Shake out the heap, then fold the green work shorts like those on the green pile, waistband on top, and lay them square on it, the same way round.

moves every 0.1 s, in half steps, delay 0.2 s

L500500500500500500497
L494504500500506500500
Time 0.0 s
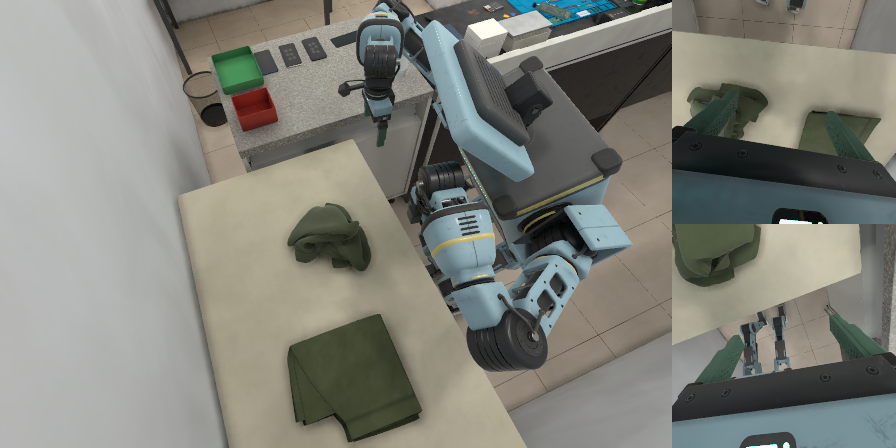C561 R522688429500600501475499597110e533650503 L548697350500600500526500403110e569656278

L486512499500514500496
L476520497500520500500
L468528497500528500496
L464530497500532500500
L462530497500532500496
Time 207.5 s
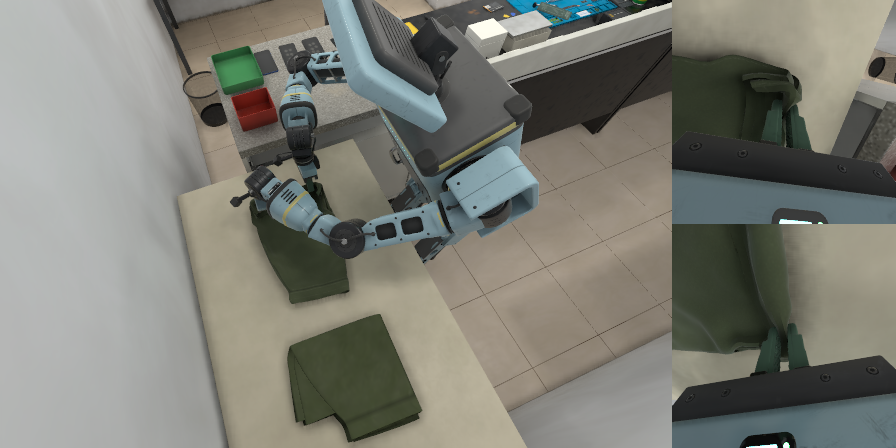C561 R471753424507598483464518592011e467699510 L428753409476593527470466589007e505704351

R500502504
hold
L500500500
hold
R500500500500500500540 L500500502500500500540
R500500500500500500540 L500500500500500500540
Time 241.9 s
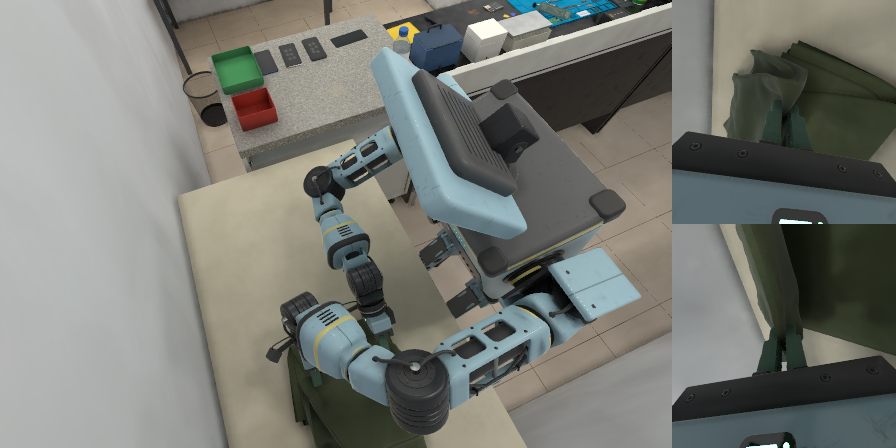C561 R527736282527564428478577560007e487707394 L483736266513580441466559573008e530655258

hold
hold
L500498502
R500498500 L500496502
hold
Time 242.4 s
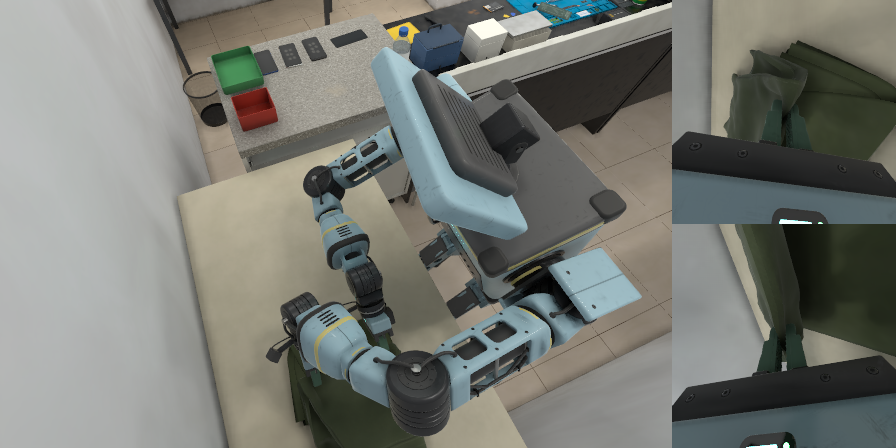C561 R528736282527564428478577560007e486707394 L483736266512580442467559574008e530655258

hold
hold
R496502512 L496502510
R495504522 L493502520
R491504530502500502500 L491504530
R489506534 L489506534498498500500
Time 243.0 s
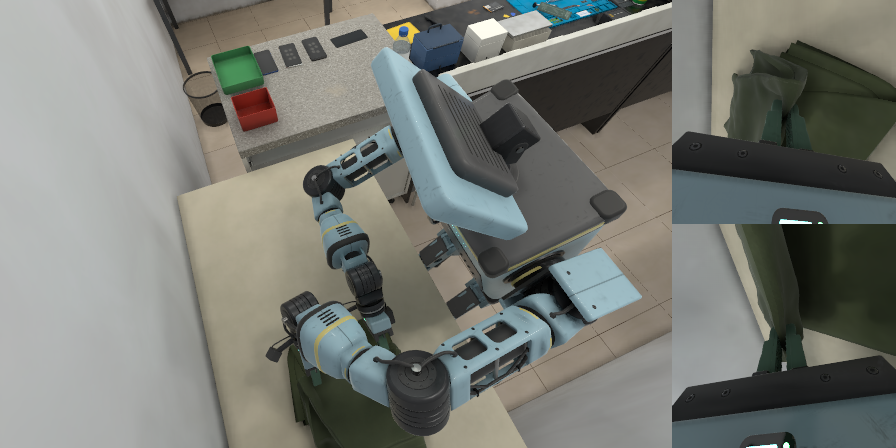C561 R527736283527564428478577560007e486707395 L483736267512580442467558574008e530655259

R489510534 L489510534
R489512532502500500500 L489512534
R489512530504500500500 L489512532
R489514530 L489514530498500500500
R489516530502500502500 L491516530
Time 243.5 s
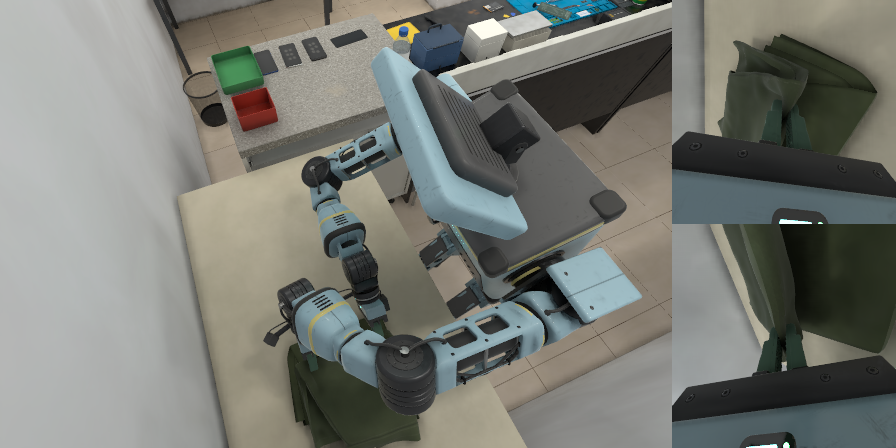C561 R525738291526565429477576561007e485707403 L481738275513580441466559573008e526659266

R491518528504500502500 L491518528
R491522526504500502500 L491522526498500498500e489516534
R491526524504500502500 L491524524
R493524520504500502500 L491522522
R493522518504500502500 L495522518
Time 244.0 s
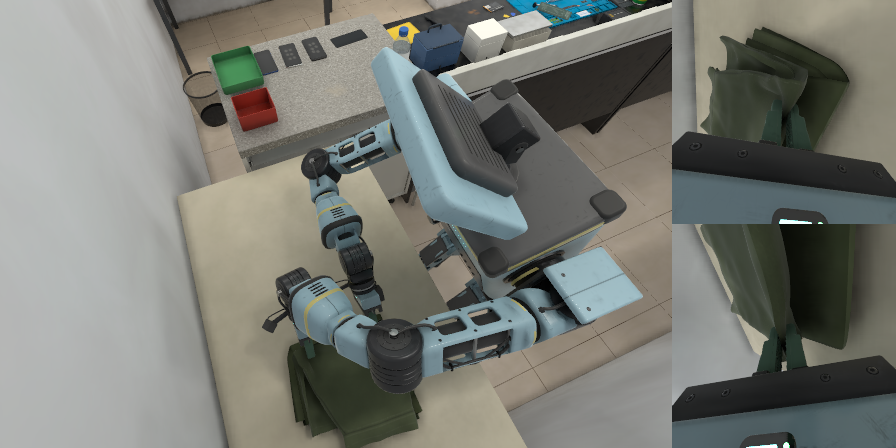C561 R522743300525568431476573564007e484707411 L478743283513579440466561572008e523664274

R494520512504500502500 L497520514
R496514508 L496514508
R498508506502500500500 L498508506
hold
hold
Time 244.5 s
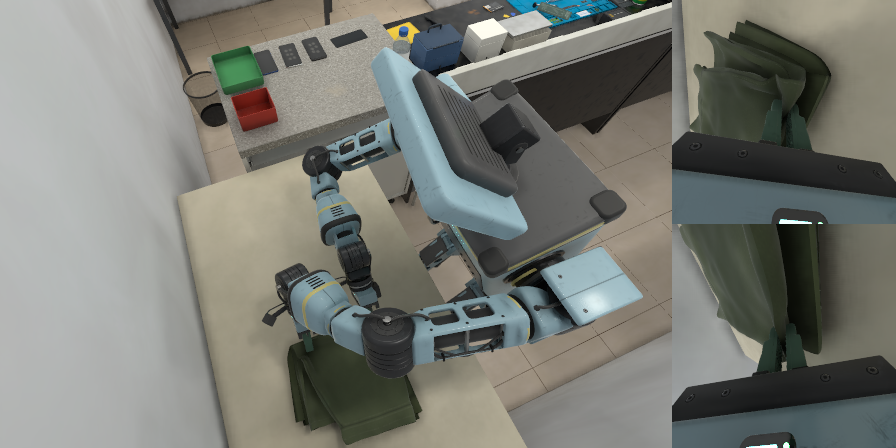C561 R520749304524570433475571566008e485709414 L476749288514579440467561572008e522669280

hold
R498500506500498500500 L498500504500498500500
R496502512500496500500 L496500510
R495502516 L496502512500496500500
R495500516500496500500 L498502512
hold
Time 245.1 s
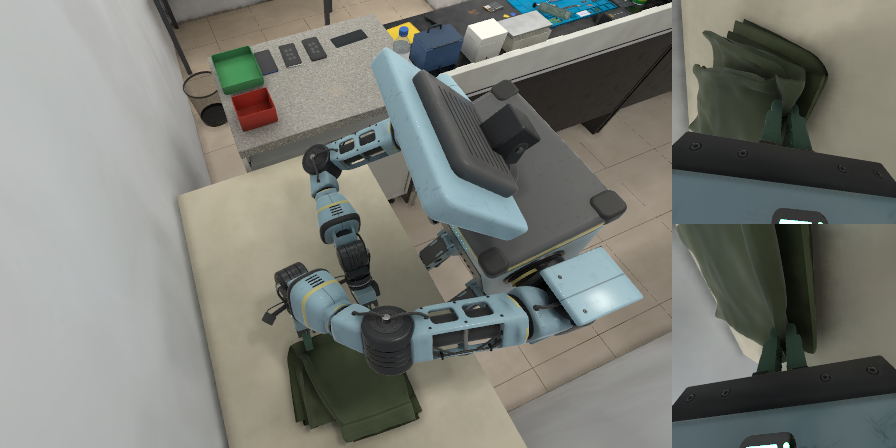C561 R520749305525571434475571566008e484708416 L476749289514578439466561571008e521670281

hold
hold
R500500502502500500523 L500500500500500500523
hold
R500500500500500500500
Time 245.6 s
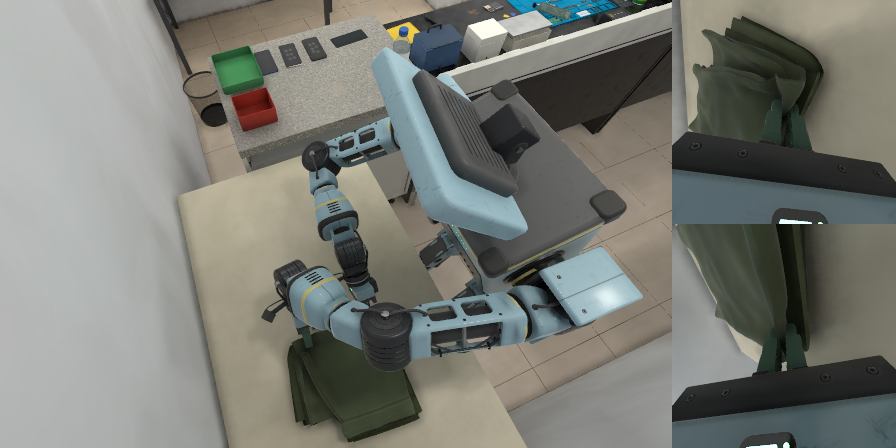C561 R519749307526570434474571565008e484707418 L475749290515578439465561571008e521670282

hold
L500500500
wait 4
R502500500
L500502498
hold
hold
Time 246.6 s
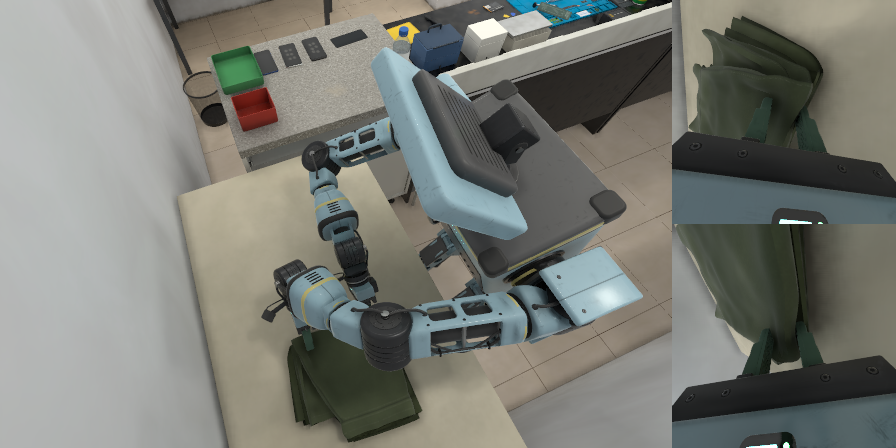C561 R519749307526571434474571566031e484707418 L475749290515578439465561571031e521671283

hold
R494496512500500500506 L495494514500500500505
R489492526500500500514 L489490528500500500514
R483484539 L486484541
R482478545500500500505 L486478545500500500504
R484472543e492468542 L486472541502500500500
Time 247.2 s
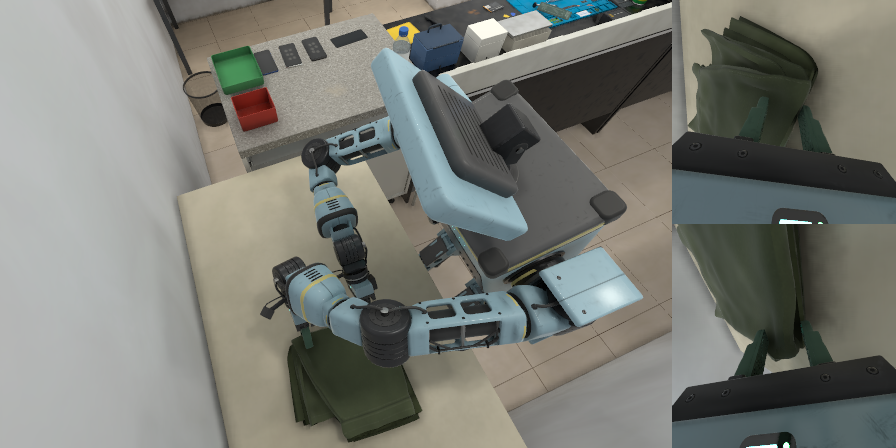C561 R519749309526571434474571566043e484706421 L474749292515578440465561571039e521671285

R485468537502500502504 L485468537504500502504
R485462535504500502500 L485462537504500502500
R487458535504500502503 L485458535506500502504
R487454533504500502500 L487454533506500502500
R489450528504500500504 L489450526506500502504e500486506
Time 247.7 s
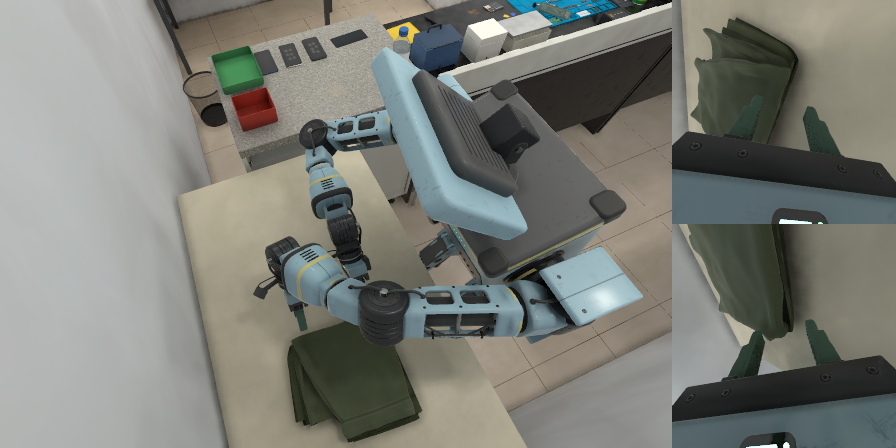C561 R514740321526572435474570567054e482698432 L470740304514580441465559572053e520669294

R493448520504500500500 L493448520504502504500e500484496
R496450510504498502500 L494450510506502504500e500474490
R498450504504498502500 L496450506508500504500
R500448502506500502503 L500450502510500504500
R500450502508500502500 L500450500510502504500
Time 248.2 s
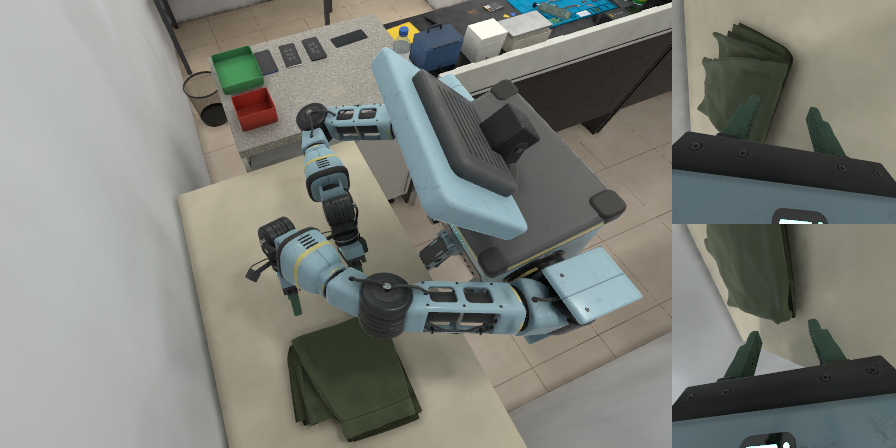C561 R511727328525574438472567569061e480689437 L467726311511583446464554576061e520664295

R500448500506500504500 L500448500510502504503
R500446500506500504500 L500448500510500504500
R500446500508500502500 L500448500510500504500
R500452498506500502500e491458480 L500452500510502504500e509466482
R500456498504500502503 L500456498508502504500
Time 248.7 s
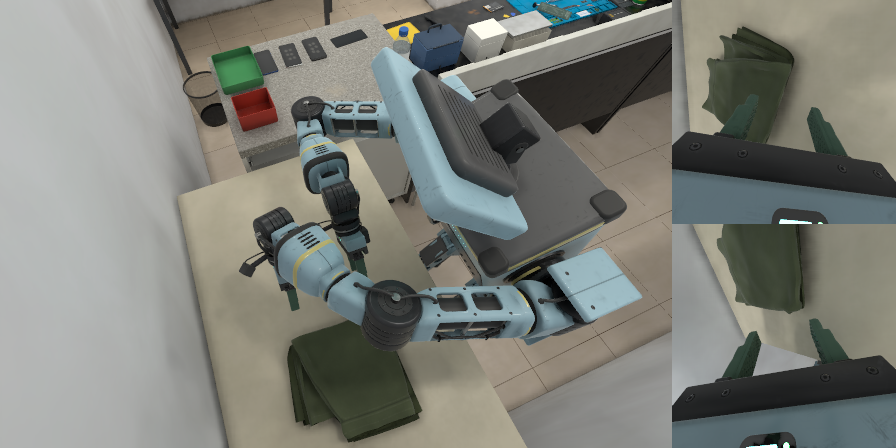C561 R511712329522579443471562573064e477679433 L467712311508589454462545581064e521655288

R502466498504500502500 L500466498506500502500
R502476498504500502500 L500474498506500502503
R500488500
L500496500
hold
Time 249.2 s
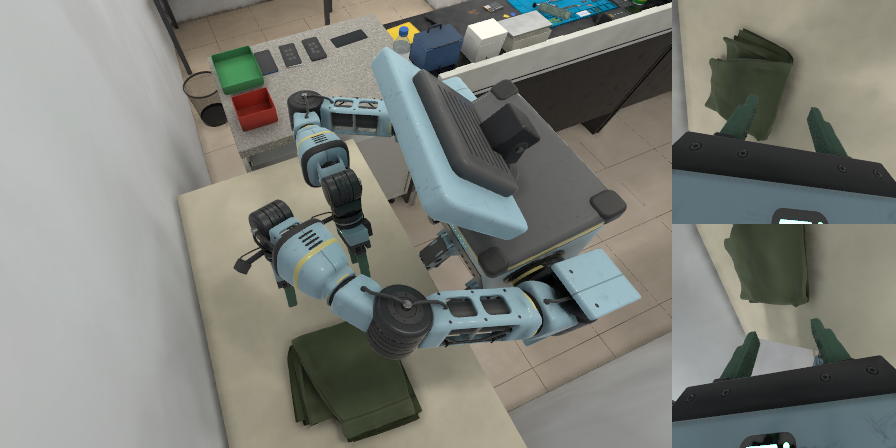C561 R511702328521582447470557576067e475671429 L467701311505592461462538585067e523648283

L500500500
hold
hold
hold
hold
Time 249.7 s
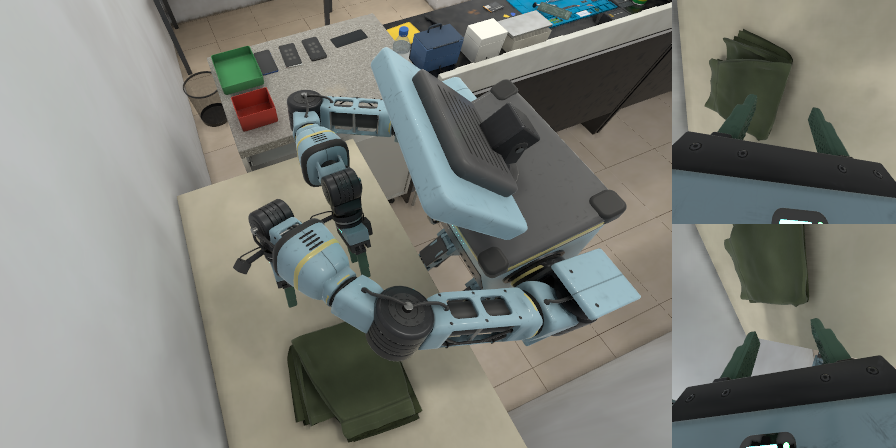C561 R511701328521582447470557576067e475671429 L467701311504592461462537585067e523648283

hold
hold
hold
hold
hold
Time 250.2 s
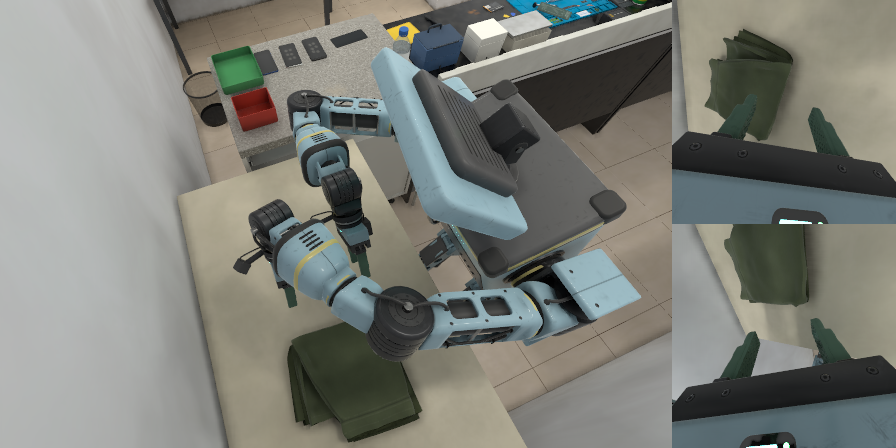C561 R511701328521582447470557576067e475671429 L467701311504592461462537585067e523648283

done
